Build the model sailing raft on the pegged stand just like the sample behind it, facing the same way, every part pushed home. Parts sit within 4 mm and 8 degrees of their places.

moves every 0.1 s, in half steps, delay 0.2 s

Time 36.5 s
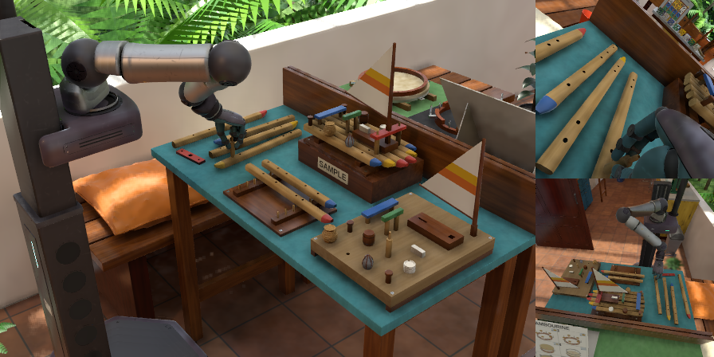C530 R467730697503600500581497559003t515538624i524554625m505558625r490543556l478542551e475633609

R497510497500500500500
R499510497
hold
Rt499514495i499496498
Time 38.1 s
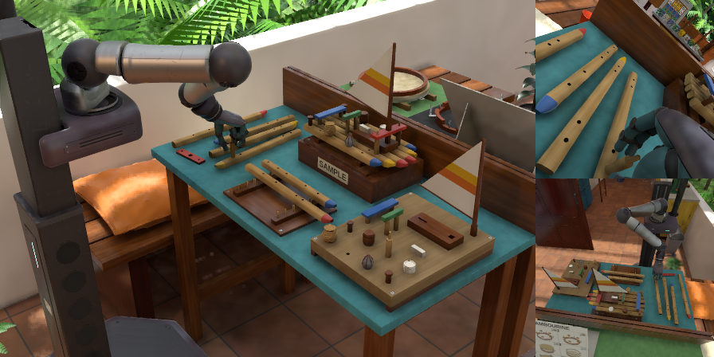C530 R467730697504600501581496559024t515528624i524566625m506567625r490540561l478540555e475633609

R498442499r500500502l500499502
R498440499r500500502
R498448499r500500502l501500501
R498462499r500500502
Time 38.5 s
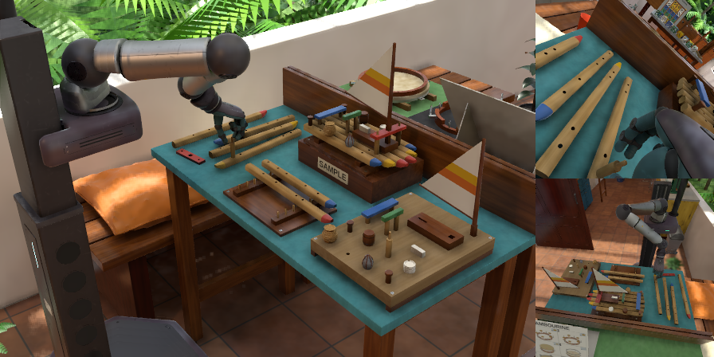C530 R467721697504600501581496559024t515527624i524566625m506566625r490540564l478539559e474626608

R498478499
hold
Rr500500501
hold
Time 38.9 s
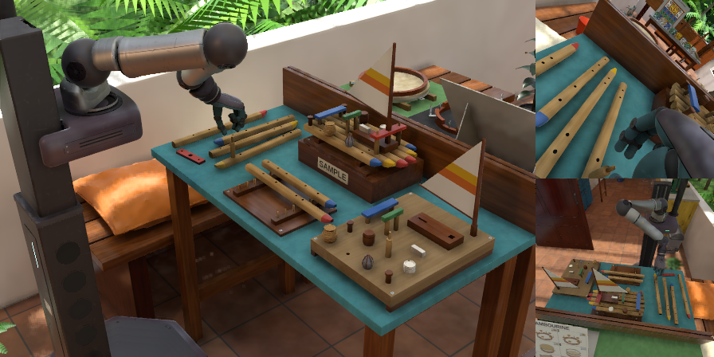C530 R467717697504600501581496559024t515527624i524566625m506566625r490540565l479539559e473622607

hold
R504494501500504500500t500494500i500506500m500506500
R508492507499510502500
R518496515499526502500
R526506522499544502500
R531516526500560500500
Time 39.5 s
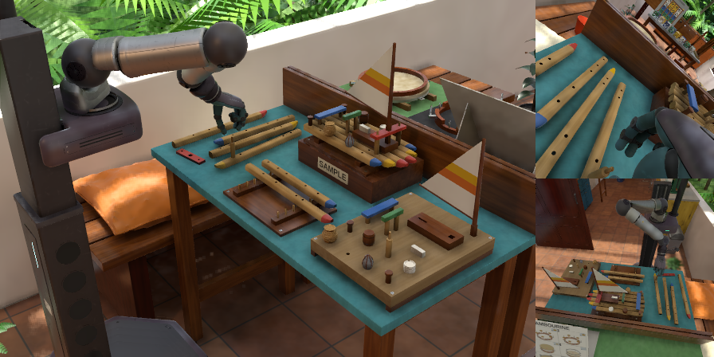C530 R467716697504600501582496557032t515523624i524570625m506570625r490540566l479539559e473622608

R531520528500572500500
R531524526500578500500
R531524526499580502500e509560588
R531526526499580502500e506566580
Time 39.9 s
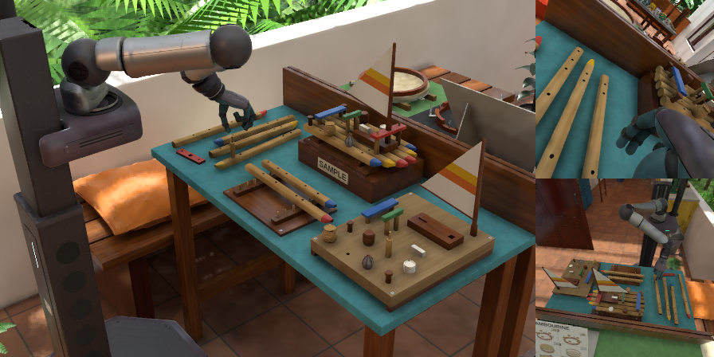C530 R473718702503600499597497526036t515521624i524572625m506572625r490540566l479539559e476629621

R529526525500580500500
R529526525500580500500
R529524525502582501500e491558573
R529526525502582501500e488556572
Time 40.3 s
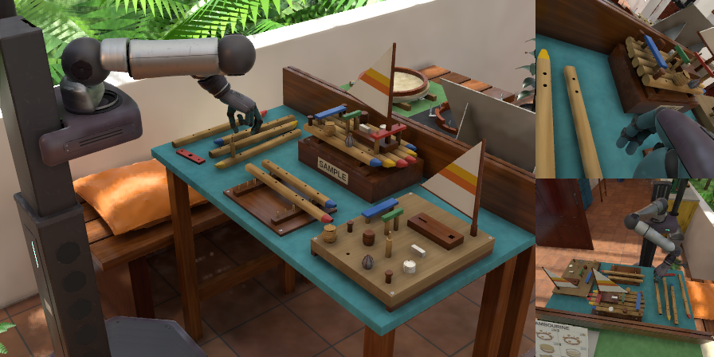C530 R478723706501600499598499480036t515521624i524572625m506572625r490540566l479539559e476639634

R530528523502580501500e484556569
R532534524502570501500e482554564
R528538523500556500500e481550555
R520538515500536500500
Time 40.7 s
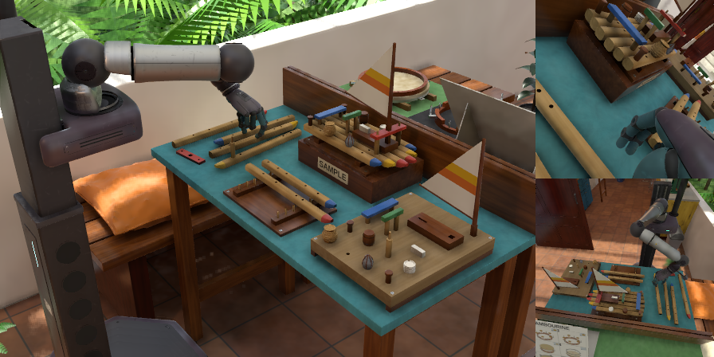C530 R483727710500600499582499443036t515521624i524572625m506572625r490540566l479539559e475646643

R512532508
R506520502
hold
hold
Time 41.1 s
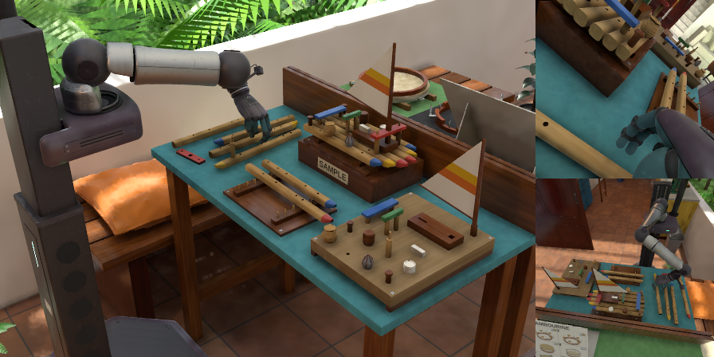C530 R487733714500600499565500424036t515521624i524572625m506572625r490540566l479539559e472653650

hold
hold
R501506498
R500514500
R500526500
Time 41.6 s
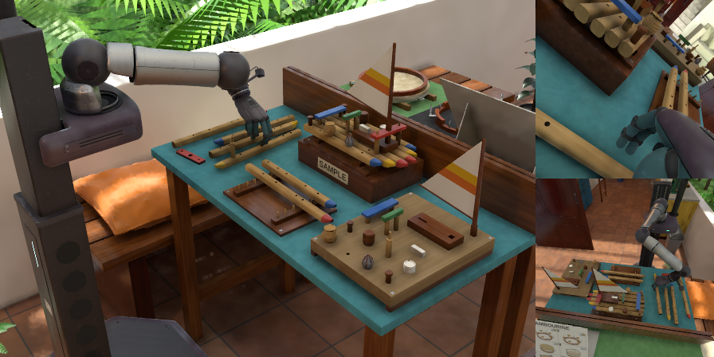C530 R487734714500600499565500424036t515521624i524572625m506572625r490540566l479539559e472654650

R500532500
R500532500
R501528498
R498518499
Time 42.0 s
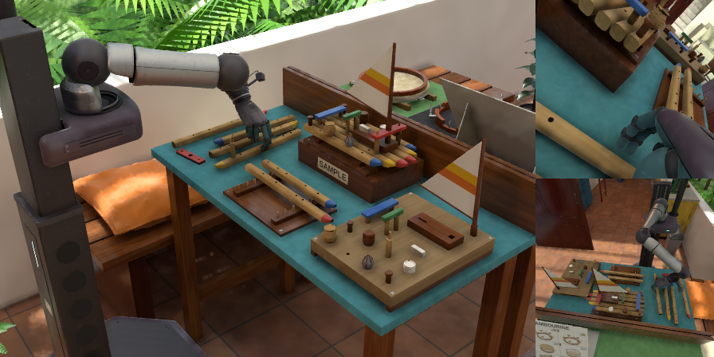C530 R487738714500600499565500424036t515521624i524572625m506572625r490540566l479539559e472655651

hold
hold
hold
Rt500505500i500496500m500495500
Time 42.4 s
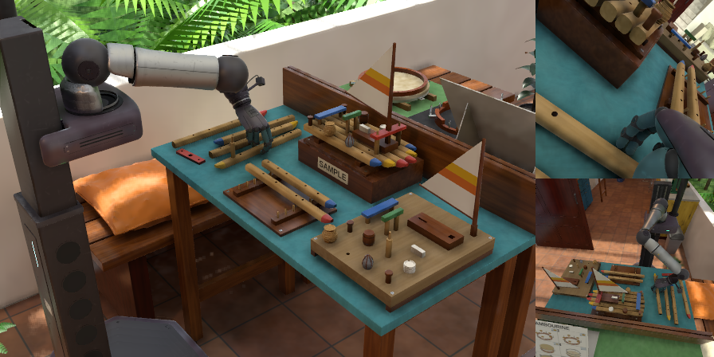C530 R487742714500600499565500424036t515521624i524572625m506572625r490540566l479539559e471657652

hold
Rt500505500
Rt500504500i500496500m500495500
Rt500504500m500495500
Rt500504500i500496500m501500500
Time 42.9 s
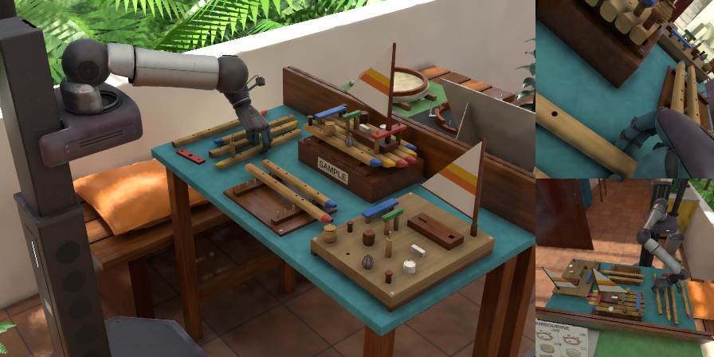C530 R487742714500600499565500424026t515527624i524568625m506567625r490540566l479539559e471657652

Rt500501500i500496500m500502500
Rt500499500
Rt500504499i500499500m499497499
Rt501510497i499498499m500493498r500501498l500500498
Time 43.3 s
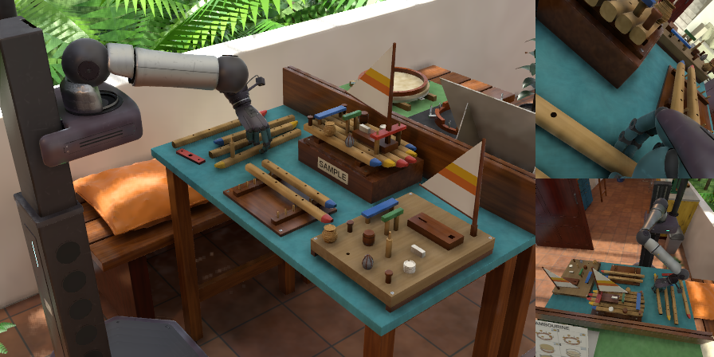C530 R487742714500600499565500424023t515528625i524564625m506567625r490540566l479539559e471657652

Rt501516495i499496498m500491497r500500497
Rt501514496i499494498m500493498l501500497
Rr500500497
R499488497r500500497l501501498e501504492
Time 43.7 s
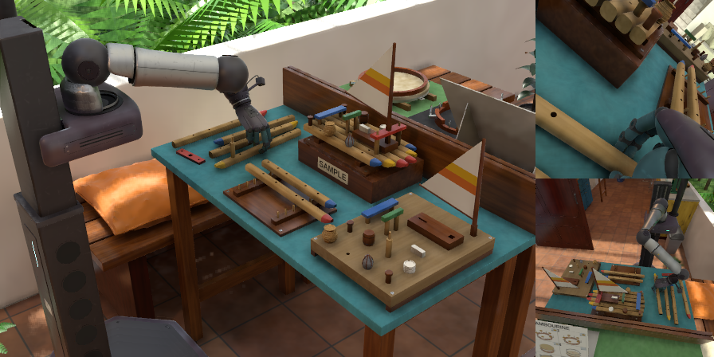C530 R487742714500600499565500424020t515530624i524565625m507565625r490540564l479539558e471657652

R499476496r500500497l500500498e504494489
R501456492502498501500r500500497l500500498e509482480
R500438481503496499500r500500497l500500498
R503424455500484500500
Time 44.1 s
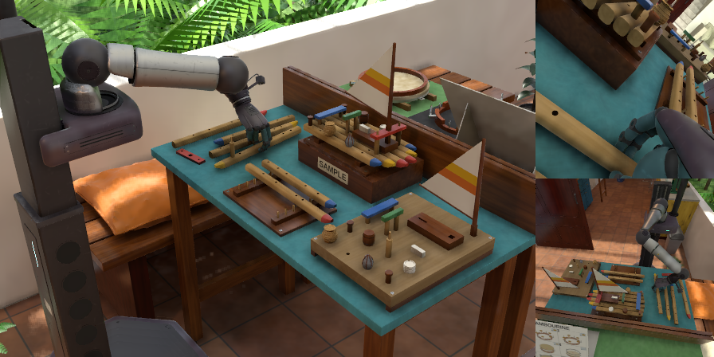C530 R487740714500600500565500424020t515530624i524565625m506565625r490540561l479540555e471657651

R506422422500470500500r500501498l500501498e528438402
R510432393500448500500e526430365
R511450372500432500500e515428336
R508470361500422500500r499501498l500501499e501424316
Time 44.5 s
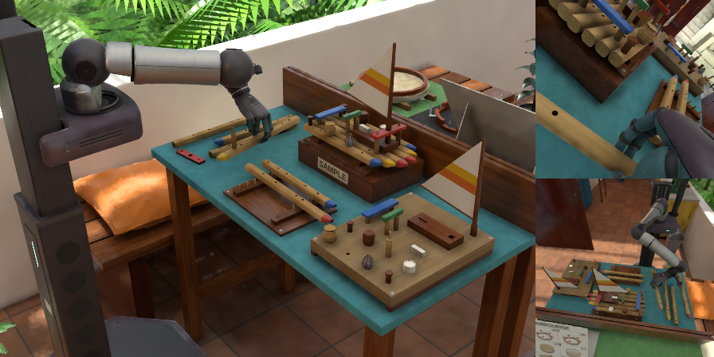C530 R488727704500600500576500435020t515530624i524565625m506565625r490541558l479540552e476647637

R508484357500418500500e479424306
R507494354500416500500e457420307
R507496354498416499500t501512497r500502499l500501499e435420304
R504498355498414499500e414416315
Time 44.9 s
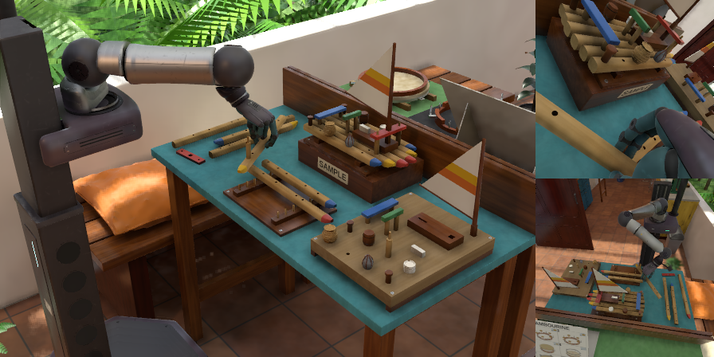C530 R491723684500600501595500468019t515530624i524565625m506565625r490541556l478541551e476637614

R504498355500414500500
R506500356500414500500
R506500356500418500500
R504500362500428500500e383432398
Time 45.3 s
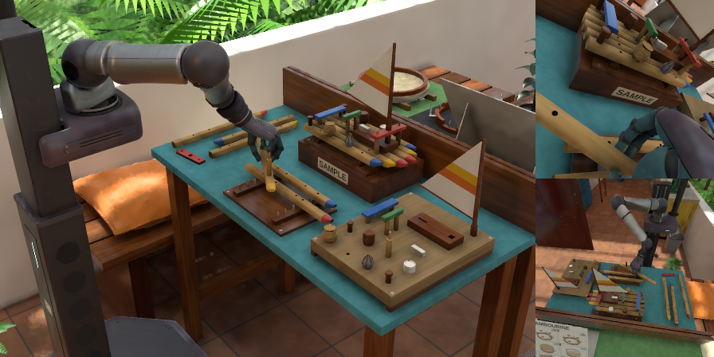C530 R493723658500600500598500522020t515530624i524565625m506565625r490543556l478542551e459620577

R505502370500442500500e399454420
R505510396502460501500e423486437
R506522424
R503528456503490499500
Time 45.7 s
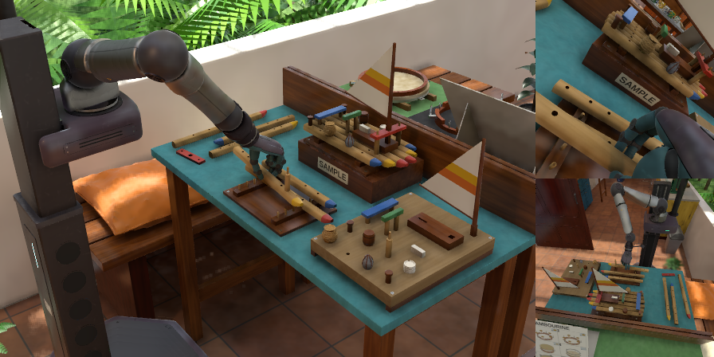C530 R493724638500600499585500553020t515530624i524564625m506565625r490543556l478542551e445612565

R501530479
R500520494
R498510499
hold
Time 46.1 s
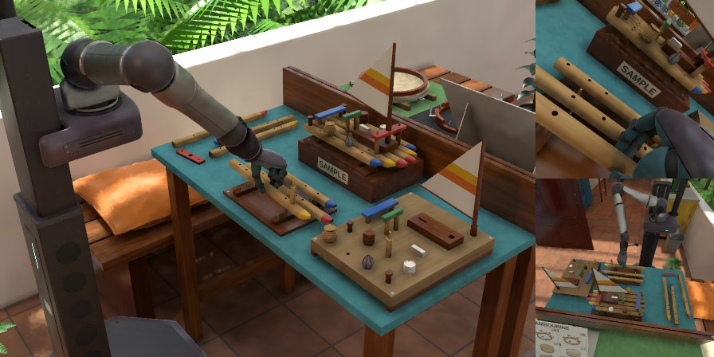C530 R494729631500600501581499559020t515530624i524564625m506565625r490543556l478542551e439616558

hold
hold
hold
hold
R499498504
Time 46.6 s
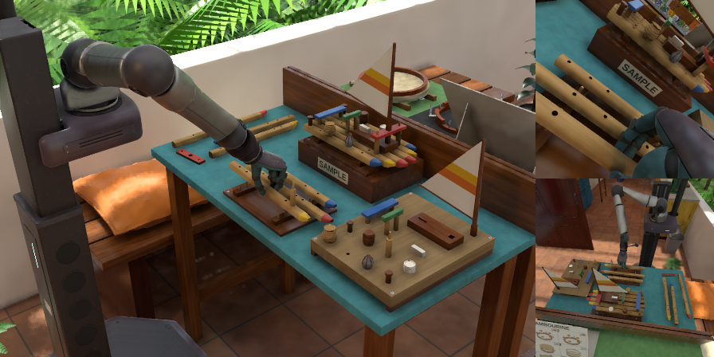C530 R494729631500600501581499558020t515530624i524564625m506565625r490543556l478542551e439617558

Rm499492497
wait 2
R497502503497500497500
R497506503496498494500
R497510503496498494500
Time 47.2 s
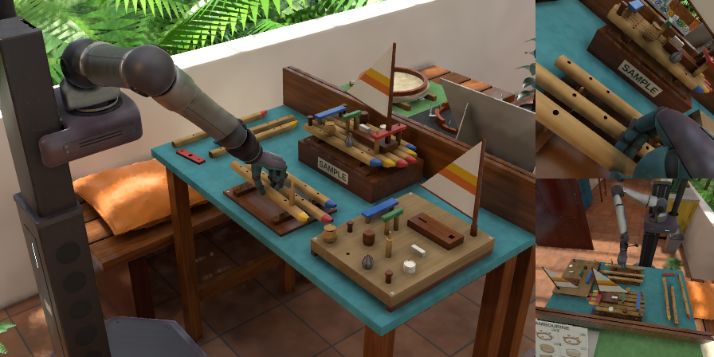C530 R494730631501600500581499558019t515530624i524564625m506564625r490543556l478542551e439617558

R497510501
R497512501
R498512499e498522495
R498510499e498518495
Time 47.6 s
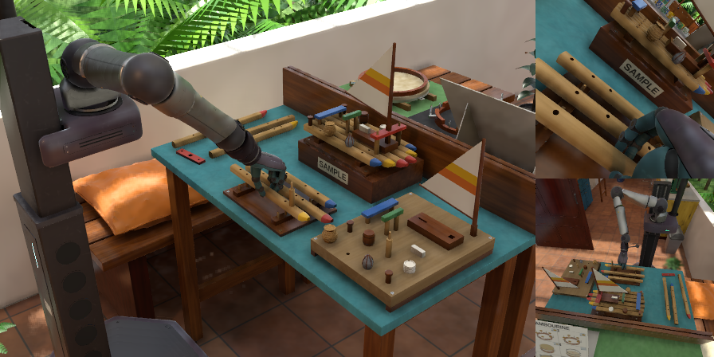C530 R494731631503600499581498559019t515530624i524564625m506564625r490543556l478542551e438621557

Re496512494
hold
hold
hold
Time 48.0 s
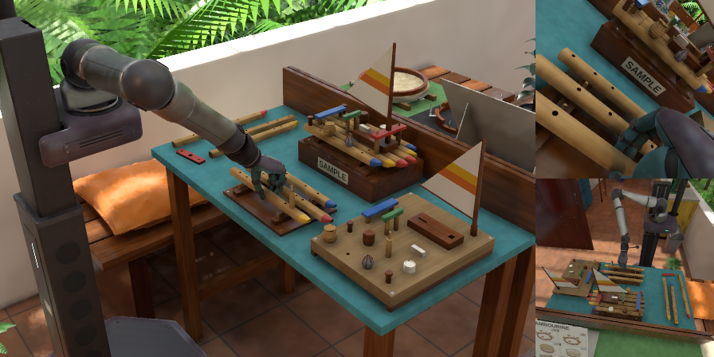C530 R494733631503600499581498559019t515530624i524564625m506564625r490543556l478542551e438623556

R497504501
R497512501
R497520501
R500520500
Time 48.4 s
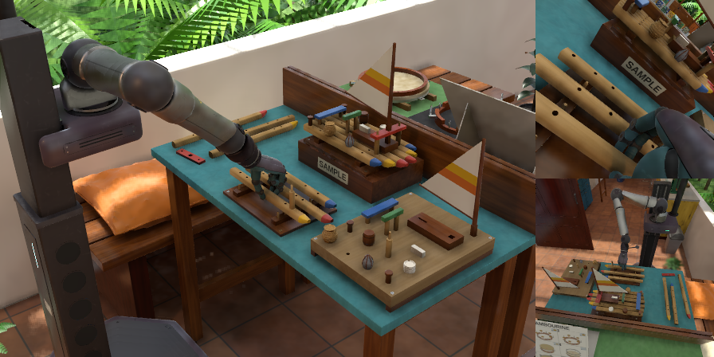C530 R494734631503600499581498559019t515530624i524564625m506564625r490543556l478542551e438625556

R497516501
hold
hold
hold
